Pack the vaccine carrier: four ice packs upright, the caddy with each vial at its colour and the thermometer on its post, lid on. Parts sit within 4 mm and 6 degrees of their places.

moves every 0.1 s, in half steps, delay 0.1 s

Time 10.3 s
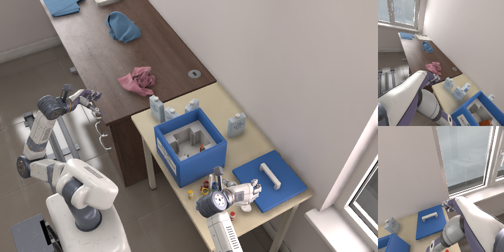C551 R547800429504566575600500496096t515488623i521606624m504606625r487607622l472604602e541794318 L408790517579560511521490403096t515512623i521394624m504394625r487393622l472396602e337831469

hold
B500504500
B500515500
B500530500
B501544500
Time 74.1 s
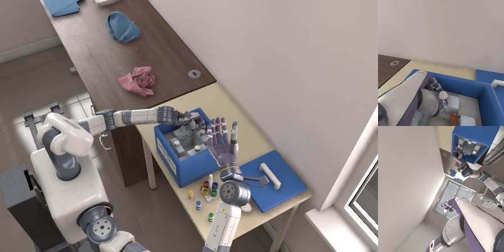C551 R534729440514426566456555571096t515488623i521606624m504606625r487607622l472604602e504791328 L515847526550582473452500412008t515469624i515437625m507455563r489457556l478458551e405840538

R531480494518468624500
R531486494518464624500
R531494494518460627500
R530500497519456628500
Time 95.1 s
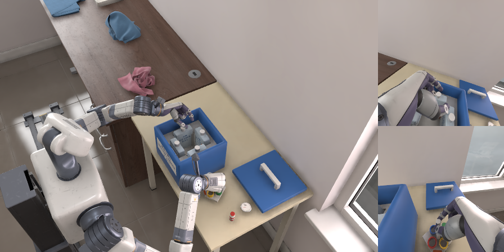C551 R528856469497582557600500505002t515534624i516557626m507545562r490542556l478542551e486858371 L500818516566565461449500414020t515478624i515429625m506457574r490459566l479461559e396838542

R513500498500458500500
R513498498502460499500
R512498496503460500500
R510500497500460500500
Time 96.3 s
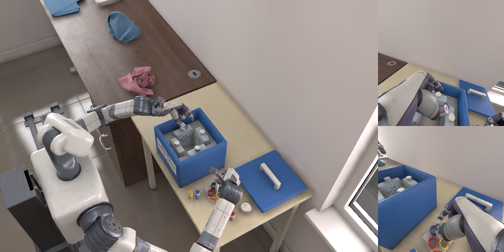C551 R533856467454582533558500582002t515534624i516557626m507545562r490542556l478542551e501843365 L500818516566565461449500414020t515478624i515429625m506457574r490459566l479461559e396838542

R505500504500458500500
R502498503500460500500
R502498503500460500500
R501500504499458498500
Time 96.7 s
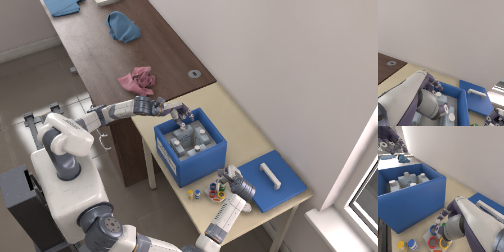C551 R533856468446582518532500595002t515534624i516557626m507545562r490542556l478542551e504838374 L500818516566565461449500414020t515478624i515429625m506457574r490459566l479461559e396838542

R501502504499458498500
R499504506500460500500
R499506506500464500500
R500510503499470498500
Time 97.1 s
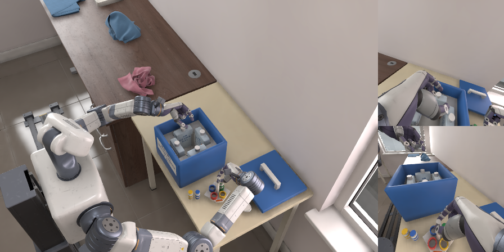C551 R533856468443582504507500600002t515534624i516557626m507545562r490542556l478542551e507834382 L500818516566565461449500414020t515478624i515429625m506457574r490459566l479461559e396838542

R498512501499478498500
R500510500500486500500
hold
hold
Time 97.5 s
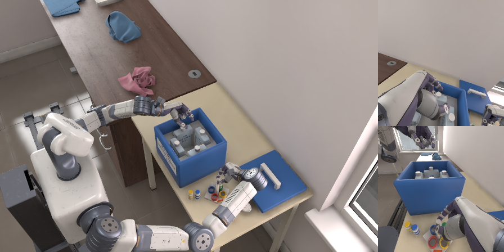C551 R533858468443582496493500600002t515533624i516557626m507545562r490542556l478542551e508830389 L500818516566565461449500414020t515478624i515429625m506457574r490459566l479461559e396838542

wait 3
Rt500506498i501494498
Rt500501500i500499500
Rt500498500i500502500
Rt500496500i499504500
Rt500491499i499511499m500500502r500499502l500499501
Rm500497504r500498506l501498505
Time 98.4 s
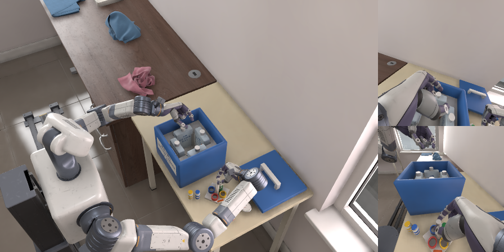C551 R533858468443582496493500600006t515531625i516559626m507545562r490542556l478542551e508830389 L500818516566565461449500414020t515478624i515429625m506457574r490459566l479461559e396838542

Rt500497500i500506500m499500506r500499505l500499504
Rm499499507r500499503l501498504
Ri500499500m500500503r500500502l501499504
Rm500500502r500500502l501499504
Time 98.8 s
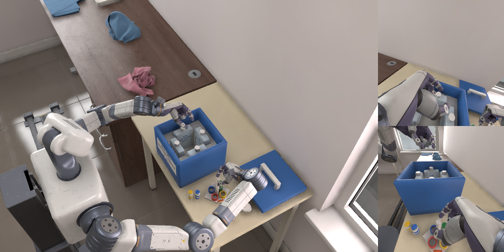C551 R533858468443582496493500600016t515525624i515569626m506544568r490541561l478540555e508830389 L500818516566565461449500414020t515478624i515429625m506457574r490459566l479461559e396838542

R500490500m500500502r500500502
R500470500m500501503r500500502
R493464500500500493500t500494500i500506500m500500502r500500502l500500501
R479476498501502482500m500500502r500500502
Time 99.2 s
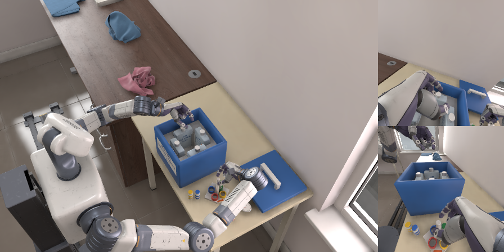C551 R533856468443582496493500600015t515526624i515568625m506543571r490540564l479539559e508829389 L500818516566565461449500414020t515478624i515429625m506457574r490459566l479461559e396838542

R462496493502502466500m500500502
R450512490502502453500
R443522491503504445500e485532421
R441526492503504440500
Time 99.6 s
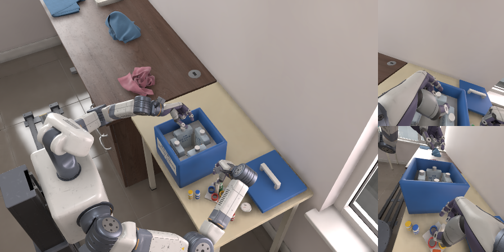C551 R526855467467595497495501600024t515520624i515574625m506543574r490540565l479539559e506836375 L500818516566565461449500414020t515478624i515429625m506457574r490459566l479461559e396838542

R442528493504502439500
R444532495504502439500
R445536494501504439500
R448536494501504439500
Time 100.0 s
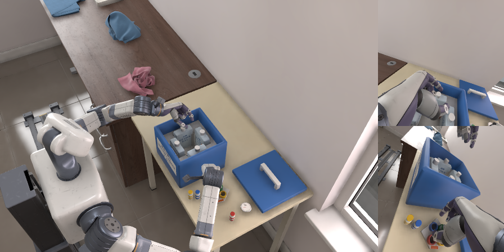C551 R518861465505600500497501600024t515520624i515574625m506543574r490540565l479539559e503839366 L500818516566565461449499414020t515478624i515429625m506457574r490459566l479461559e396838542

R449540496501502439500
R451544495501502442500
R464542495500504450500
R479540496501504464500
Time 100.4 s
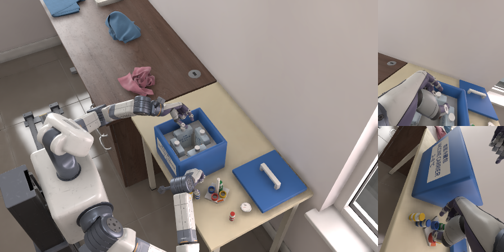C551 R509869464545589500500500600024t515520624i515574625m506543574r490540565l479539559e497846362 L500818516566565461449500414020t515478624i515429625m506457574r490459566l479461559e396838542

R494530499500502480500
R500516500
hold
hold
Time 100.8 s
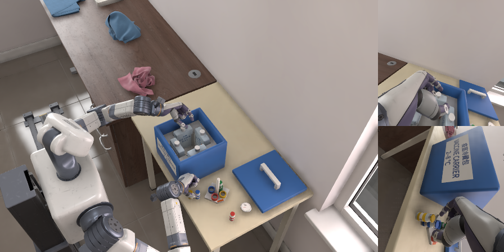C551 R506874464560580499501500600024t515520624i515574625m506543574r490540565l479539559e493851361 L500818516566565461449500414020t515478624i515429625m506457574r490459566l479461559e396838542

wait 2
R500500500
R500502500
R504516499
R510532500500498497500t500506500i500495500
R513538500
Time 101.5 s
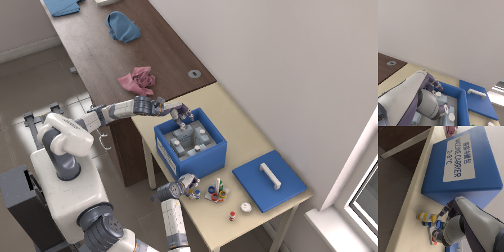C551 R507876464560580499501500600024t515520624i515574625m506543574r490540565l479539559e493851361 L500818516566565461449500414020t515478624i515429625m506457574r490459566l479461559e396838542

R512534499500500500500i500495500
R506520498t500504500i500495500
Rt500504500i500495500
R500500500t500504500i500495500
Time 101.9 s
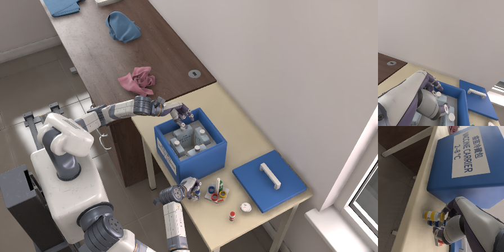C551 R509882464560580499501500600014t515526624i515568625m506543574r490540565l479539559e491852359 L500818516566565461449500414020t515478624i515429625m506457574r490459566l479461559e396838542

Rt500504500i500495500
Rt500504500i500495500
Rt500501500i500498500
Rt501506498i501494498m500500499l500500499
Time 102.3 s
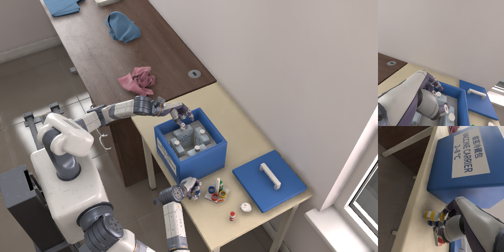C551 R509882464560580499501500600009t515529625i515564626m506543574r490540565l479539559e491852359 L500818516566565461449500414020t515478624i515429625m506457574r490459566l479461559e396838542

Rt501511496i502488496m500500497r500500497l501500497
Rt501514495i502486495
Rm500500497l501501497
Rt501514496m500500497r500500497l501500497
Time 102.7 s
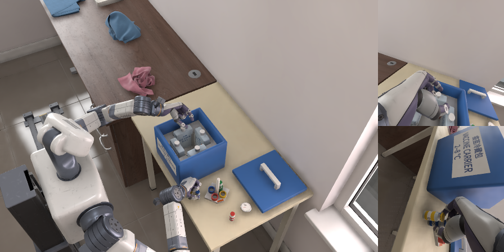C551 R509882464560580499501500600007t515531624i515562625m507544571r491540563l479539557e491852359 L500818516566565461449500414020t515478624i515429625m506457574r490459566l479461559e396838542

Rm500500497l500500498
Rm500500497r499500497l500500498
R501488502
R505468504m500500497r500501497l500501498
